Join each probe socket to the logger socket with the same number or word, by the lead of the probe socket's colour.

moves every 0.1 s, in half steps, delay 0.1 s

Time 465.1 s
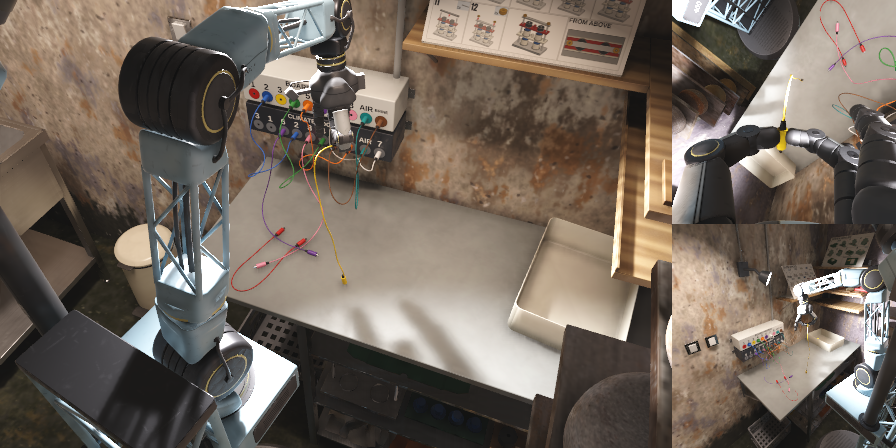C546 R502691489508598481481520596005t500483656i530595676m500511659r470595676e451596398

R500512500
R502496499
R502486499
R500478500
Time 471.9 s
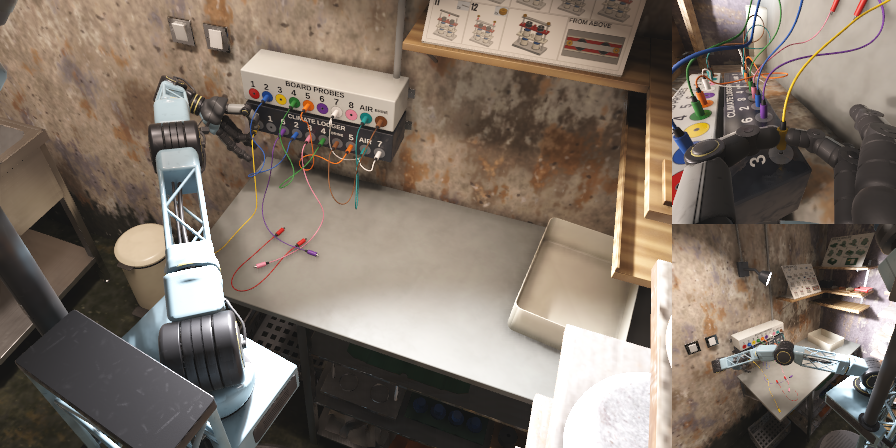C546 R439754592590540483462591514005t500483656i530595676m500511659r470595676e408694498

R505500507
R503498507502498499500
R499498509502494499500
R497496510502494499500
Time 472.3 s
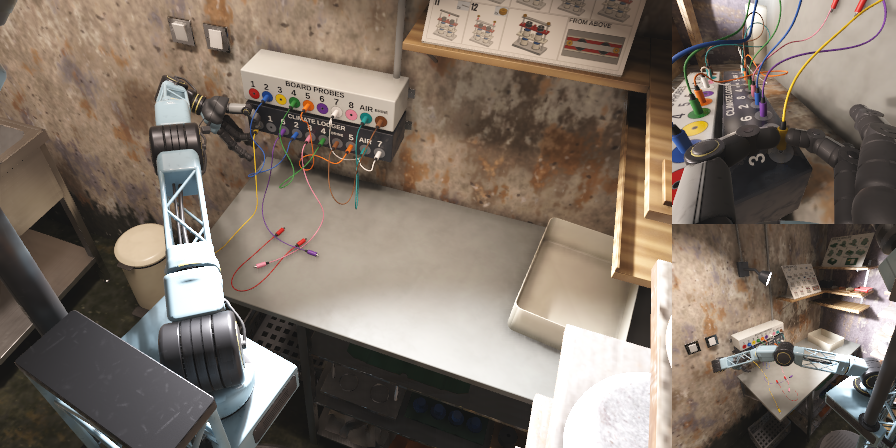C546 R439754594590540484462591514005t500483656i530595676m500511659r470595676e408695498

R497496510502496499500
R499496509502496499500
R501496508
R501498508
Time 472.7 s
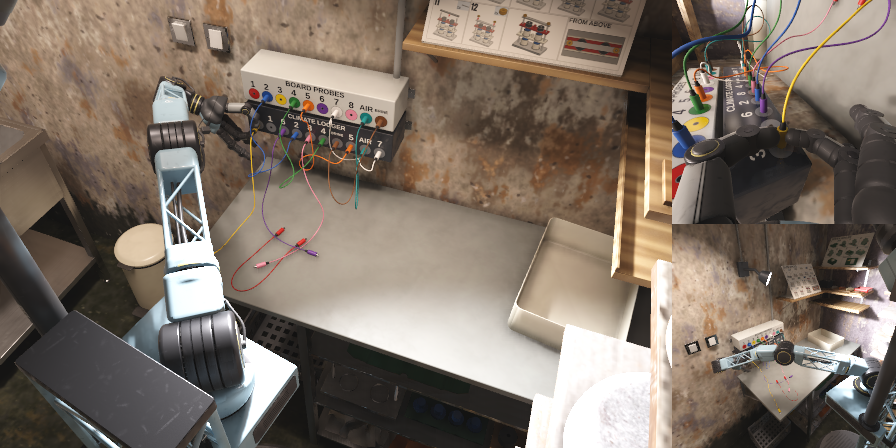C546 R438754595591540487462591514005t500483657i530595676m500511659r470595676e407693497

hold
hold
R503498507
hold
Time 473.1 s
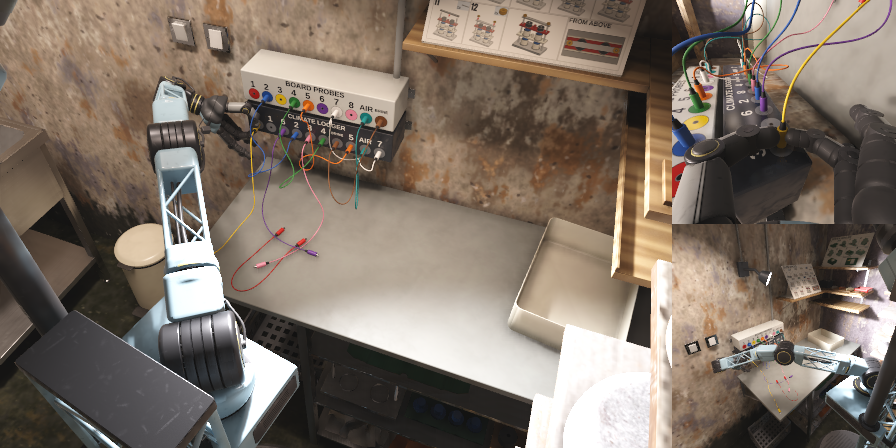C546 R438754595591540488462591514005t500483657i530595676m500511659r470595676e407693497

R503498507
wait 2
R501498504
R503498501t500513492m500479487
R502498499t500504498m500492497
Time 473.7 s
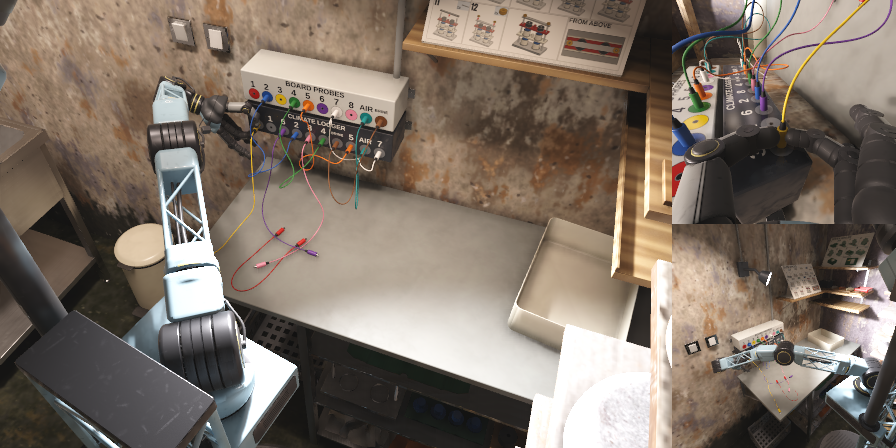C546 R439754595591540488462591514005t500483657i530595676m500511659r470595676e407694497

Rt500499500m500499500
Rm500500499
Rt500499500m500500499
Rt500499500m500500499
Rt500497500m500502500
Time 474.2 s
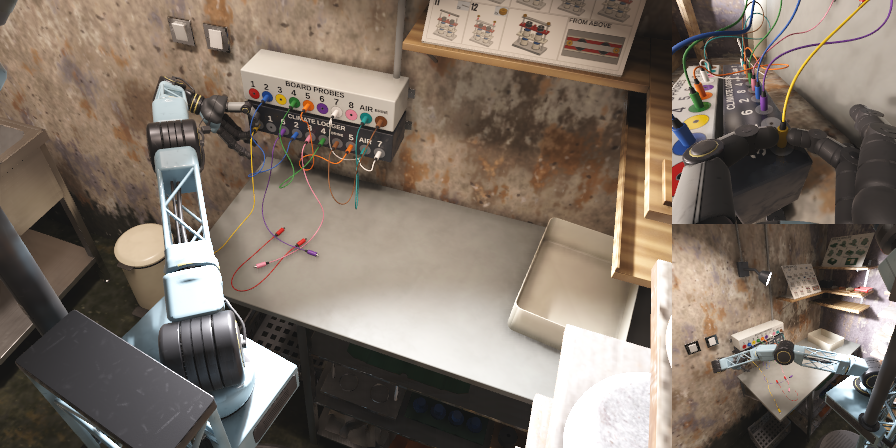C546 R438754595591540488462591514009t500481657i530595676m500513660r470595676e407693497

Rt500493501i500510495m500508500r500510495
Rt500492501i500519489m500509500r500517491
Rt500496501i500520488r500517491
Rt500500501i500519487m500502500r500516489
Rt500502500i500514490r500514489
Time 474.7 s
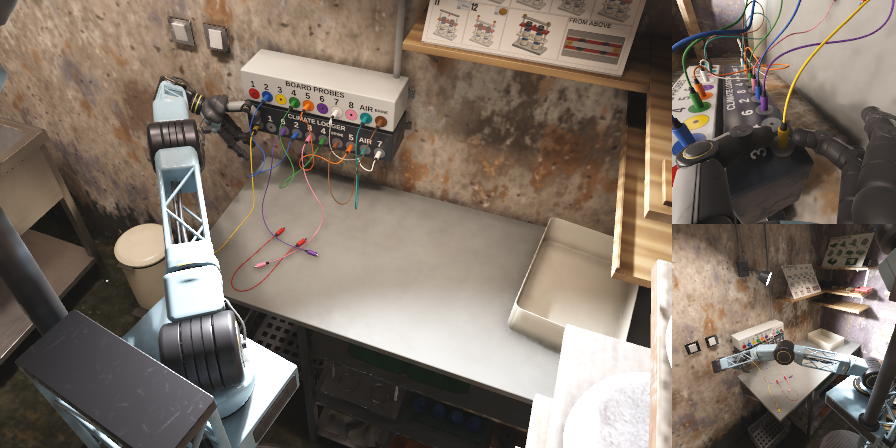C546 R439754595591540488462591514023t500475657i530610668m500521660r470609669e408693497

Rt500502500i500508494r500512491
Ri500505496
hold
Rr500501499
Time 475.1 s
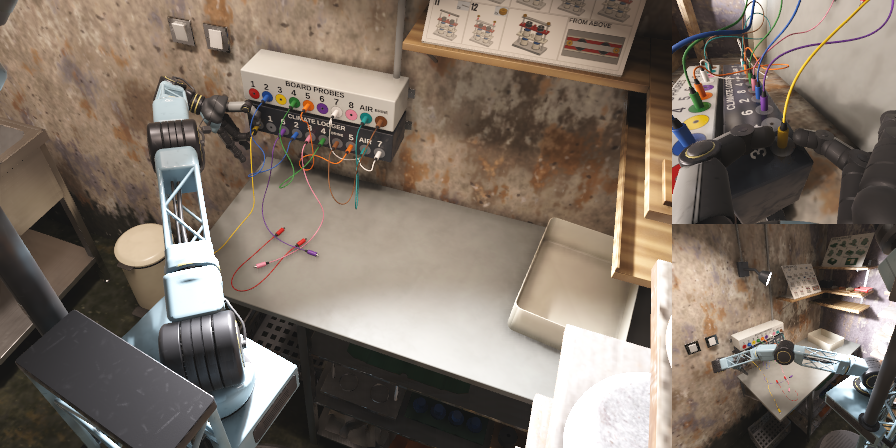C546 R439754595591540488462591514021t500477658i530623658m500521660r470624657e408693497

Ri500501499
hold
R499500496504496499500
R496500491506492498500
R494498485506488498500
R493498483506488498500
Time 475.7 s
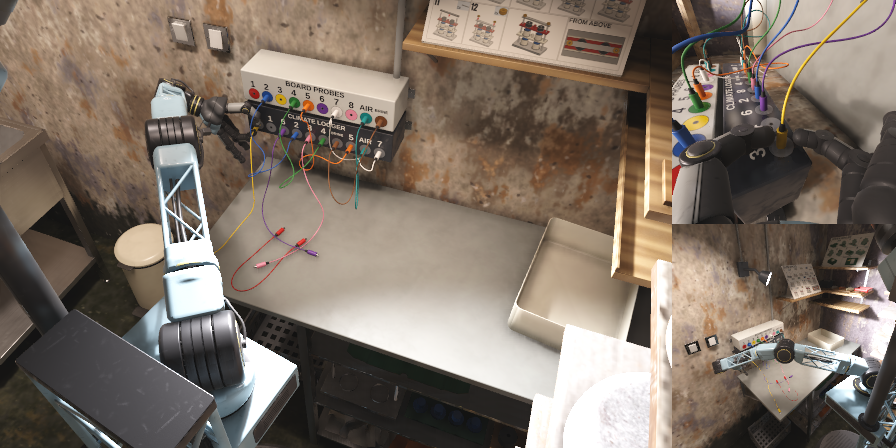C546 R438754595592539491463592515021t500477658i530624657m500521660r470625657e407688496

R495500487504490500500
R496500489504492500500
Re507480495
hold
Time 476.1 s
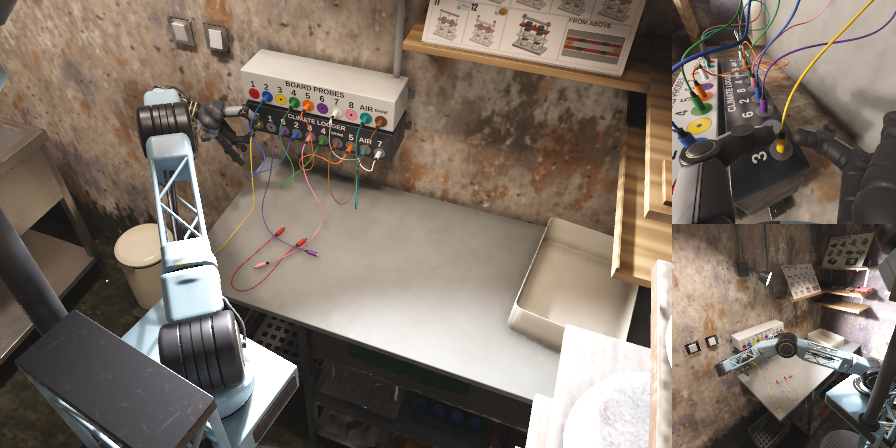C546 R437754592592538499463591515021t500477658i530624657m500521660r470625657e407678493

hold
Rt500502500m500499500
Rt500505500m500496500
hold
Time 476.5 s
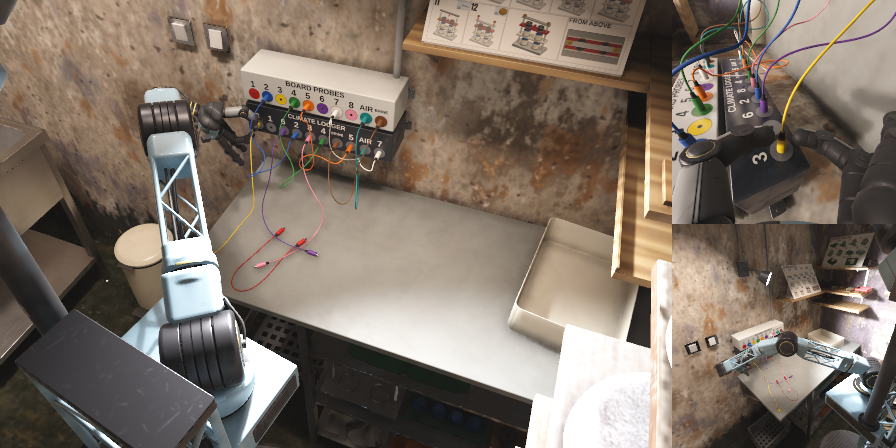C546 R437754592592538500462591515021t500477658i530624657m500521660r470625657e408677493

Rt500504500m500496500
Rt500503500m500496500
Rt500503500m500496500
Rt500503500m500496500
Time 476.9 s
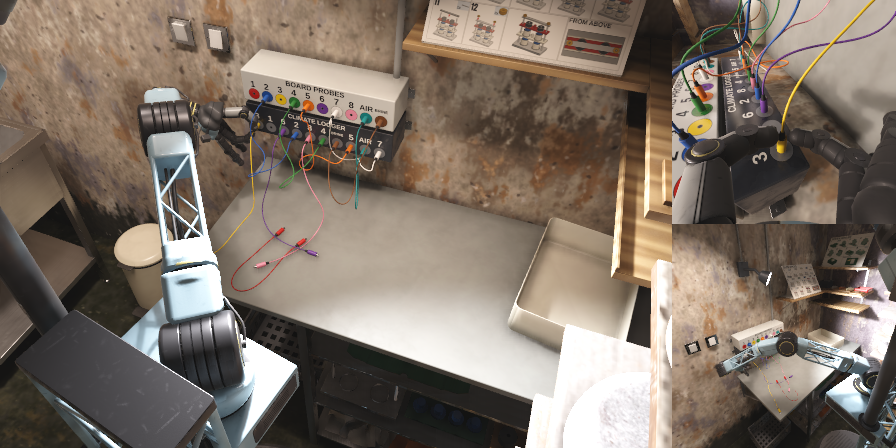C546 R437754592592538500462591515012t500482658i530624657m500516660r470625657e408677493

Rt500504500m500496500
Rt500499500m500496501
Rm500496501
Rt500503498m500496498r500499501
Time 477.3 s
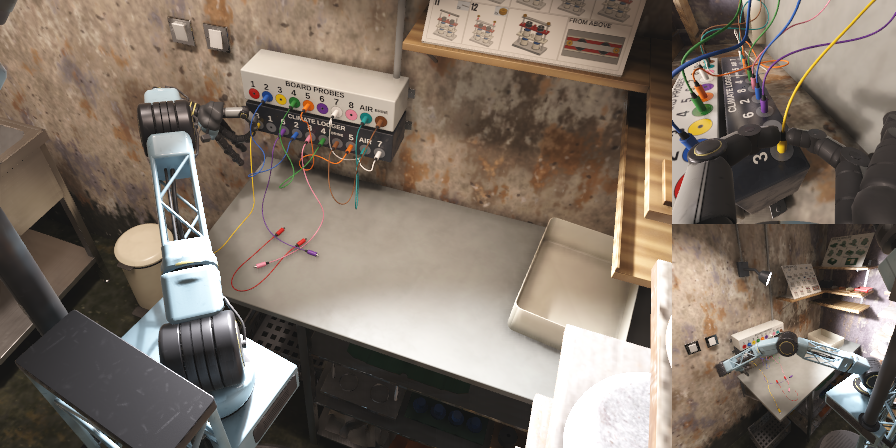C546 R437754592592538500462591515005t500484658i530624657m500512660r470625657e408677493

Rt500511494i500494505m500486491r500494505
Rt500518489i500493506m500477482r500493506
Rt500519488i500493506m500474480r500493506
Rt500517490i500492506m500476483r500492506
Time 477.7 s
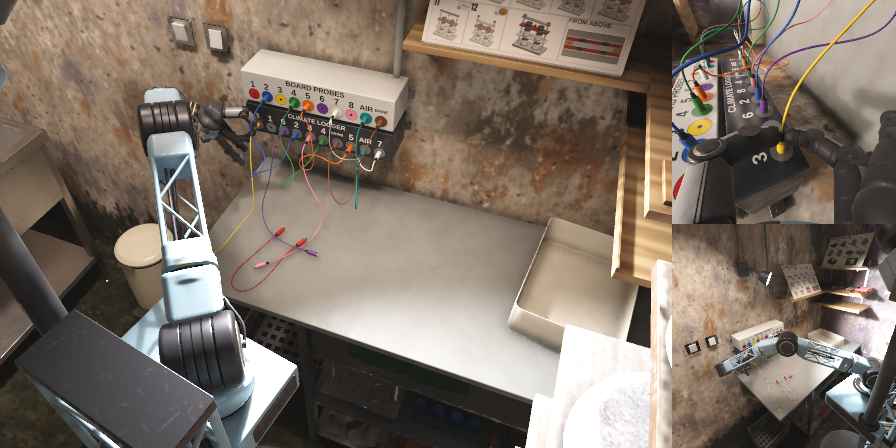C546 R437754592592538500462591515003t500485658i530621660m500511660r470621660e408677493

Rt500515491i500492506m500477484r500492506
Rt500517490i500492506m500474482r500492506
Rt500518488i500492505m500472479r500492505
Rt500519488i500492505r500492505
